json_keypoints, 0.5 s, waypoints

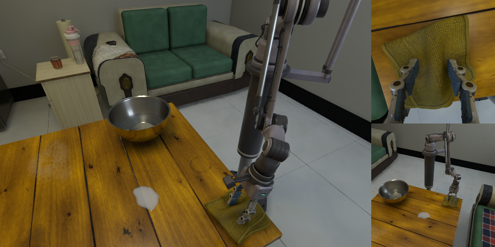R 509 -16 645, 16 -23 -96, -83 -56 0, 49. Camera 888 -43 1227, -76 -27 -60, -33 94 -1
{"arm": {"points": [489.6, 11.5, 760.0, 537.5, 3.2, 644.9, 480.2, -35.7, 644.7]}}

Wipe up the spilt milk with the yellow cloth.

{"arm": {"points": [487.5, 15.1, 758.6, 525.2, -0.5, 643.7, 489.2, -25.3, 643.6]}}
